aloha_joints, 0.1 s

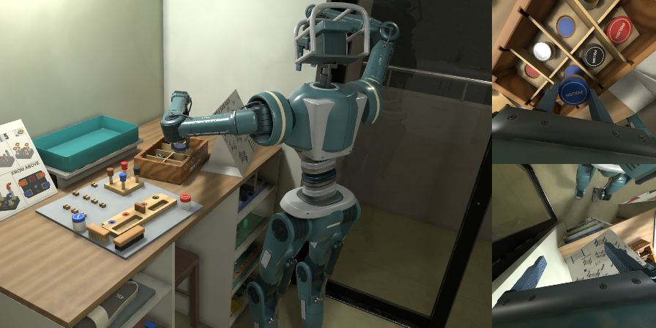R joints -21 142 61 103 -37 98 -145, 329 -172 472, 0 1 -100, -34 94 1, 110. L joints 69 49 -69 84 -105 93 14, 521 305 117, 1 0 -100, -32 -95 -1, 52. Torso joints 491. Base. Camera -1042 1043 869, 74 -51 -43, -54 -84 7
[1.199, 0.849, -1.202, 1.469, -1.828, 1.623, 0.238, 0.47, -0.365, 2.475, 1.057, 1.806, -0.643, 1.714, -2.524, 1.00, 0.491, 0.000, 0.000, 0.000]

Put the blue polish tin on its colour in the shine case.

[1.170, 0.848, -1.212, 1.462, -1.843, 1.588, 0.234, 0.38, -0.365, 2.475, 1.057, 1.805, -0.643, 1.714, -2.524, 1.00, 0.490, 0.000, 0.000, 0.000]
